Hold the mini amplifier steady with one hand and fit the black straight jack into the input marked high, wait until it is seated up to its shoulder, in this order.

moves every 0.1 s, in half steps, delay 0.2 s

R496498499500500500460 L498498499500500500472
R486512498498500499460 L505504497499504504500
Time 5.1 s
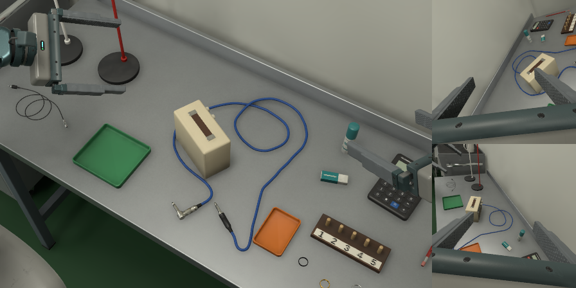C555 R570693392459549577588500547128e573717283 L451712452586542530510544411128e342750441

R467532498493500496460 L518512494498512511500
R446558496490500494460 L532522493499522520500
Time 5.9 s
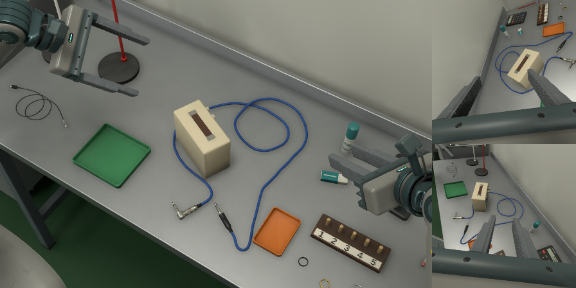C555 R552714392463561570589500547036e571721275 L463720450578563507476539411100e355741450

R417594492481500492500 L546532489497534531500
R416592494481500492500 L545532491497534531500
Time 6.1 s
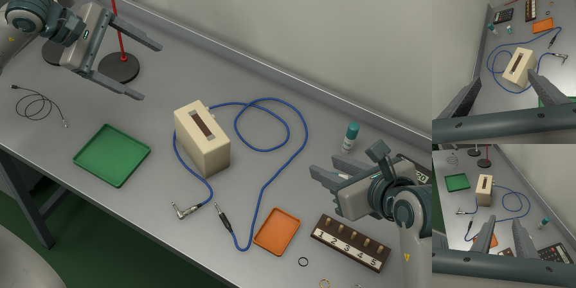C555 R545722391466566567589500546036e570723274 L468723449572570498463536414100e361737452

R416592494481500492500 L545532491497534531500
R414592492482500490500 L543530490497534531500e571440522
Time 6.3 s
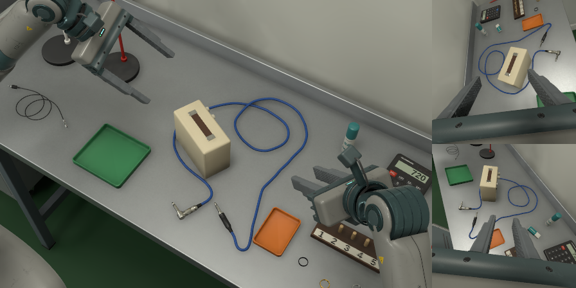C555 R539728391467570564589500546036e570724275 L471725449566575492454532417100e364735453

R416592491482500490500 L543530490498534530500e563422525
R417590492482500490500 L541528493498532530500e563418522
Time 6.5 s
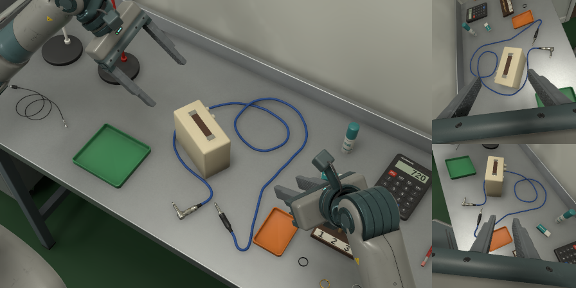C555 R532737391469574560589500546036e569726277 L475728448557581485443526422100e372732455

R420588492482500490500 L539528494498532530500e576430513
R427580493484500491500 L539524494498530527500e580436505
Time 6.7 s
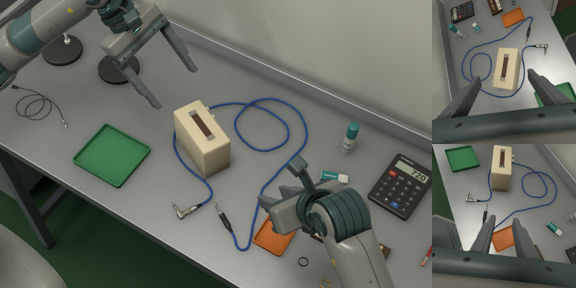C555 R523747390472579555589500546036e568731281 L480732447545587477430518430100e380722458

R434572494485502493500 L536522494498528524500e571434503
R446558493487502494500 L528518495499522520500e558444500
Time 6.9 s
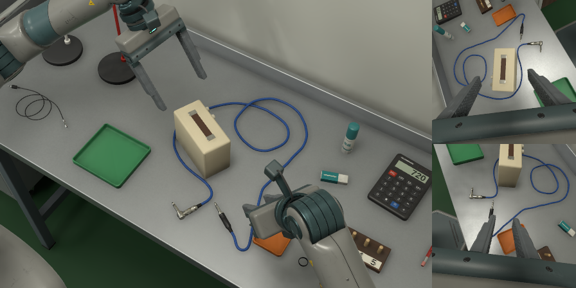C555 R518753390474582551589500546036e567734284 L483734447537589473424512436100e384719458

R453546494490500494500 L520514496498518517500e549452498
R469530497 L511508499499512510500e534468497
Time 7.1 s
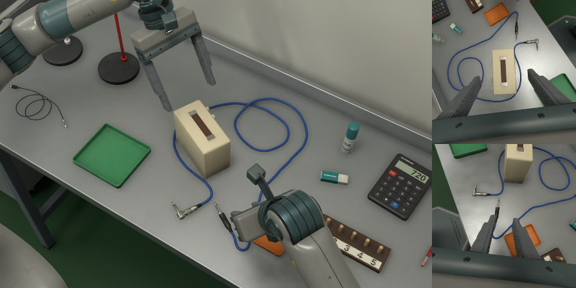C555 R513759389476584548589500545036e565738288 L486736446527591470418505443100e390713459

R481516497 Le520484499
hold
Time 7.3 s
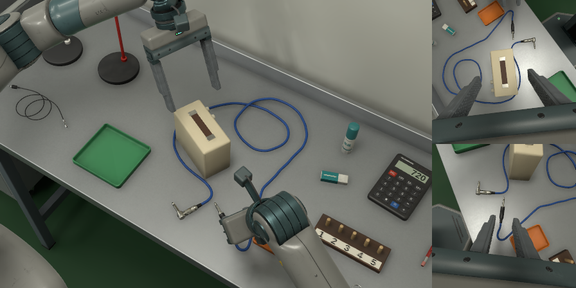C555 R509763389477586545589500545036e564741292 L488737446521592468415501447100e395709458

hold
hold
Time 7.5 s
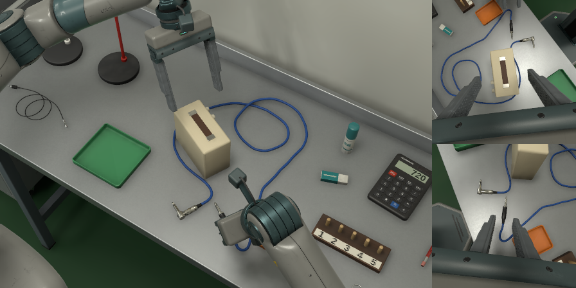C555 R508765389478586545589500545036e563743293 L488737446519593468414500448100e397706458

hold
hold
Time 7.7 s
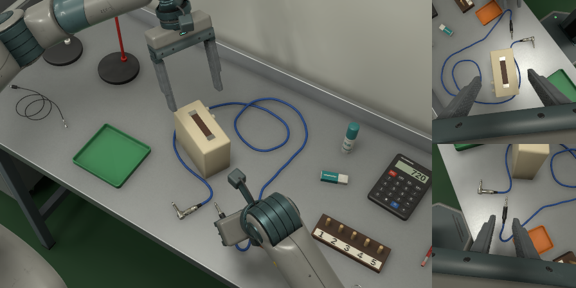C555 R508765389477586545589500545036e563743293 L488737446520593468414500448100e397707458

hold
R497496500 L495498496
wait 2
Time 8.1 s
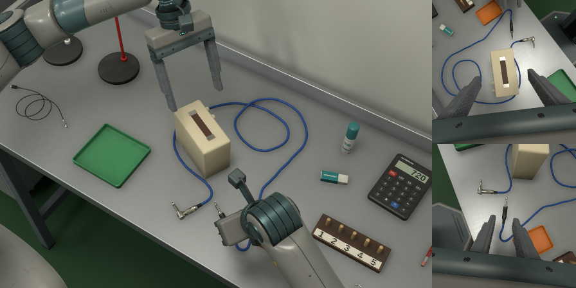C555 R508765389477586545589500545036e563743293 L488737446520593468414500448100e397707458

hold
R497500500497500500500 L498502499
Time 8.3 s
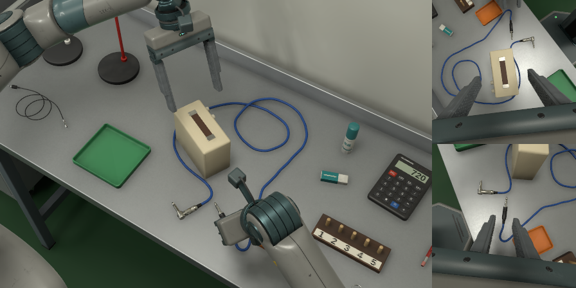C555 R508765389477586545589500545036e563743293 L488737446520593468414500448100e396707458

R493514508491500495500 L504522493e499494502
R489530519484500491500 L509546484e497502500
R485548529476500488500 L514568478
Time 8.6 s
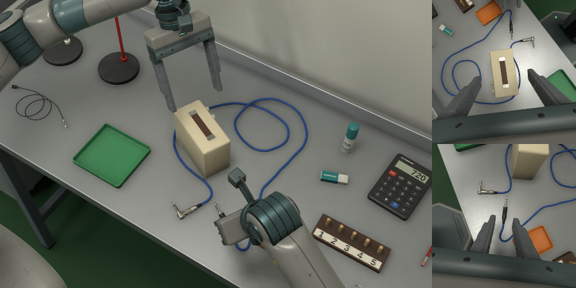C555 R508765389477587545589500545036e563743294 L488737446520593468414500448100e396707458

R484556534475500486500 L517578475500498500500
R484558531478500489500 L517574475
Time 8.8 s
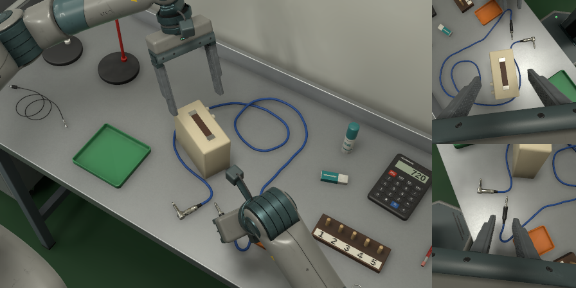C555 R507768391480590540589500545036e561745302 L489742444519593468414500448100e396707458

R486556525484500491500 L514564475
R490546518 L510548479
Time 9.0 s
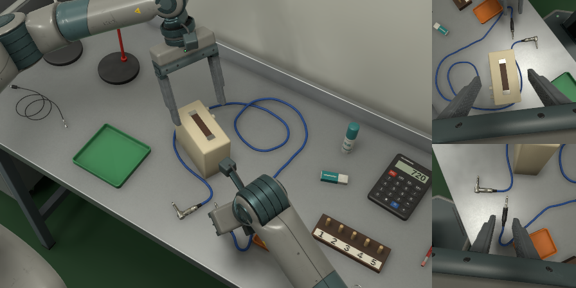C555 R506773394483593532589500545036e559747310 L491749442520593468415500448100e397711457

R492538512 L507536485
R495522506 L504520493
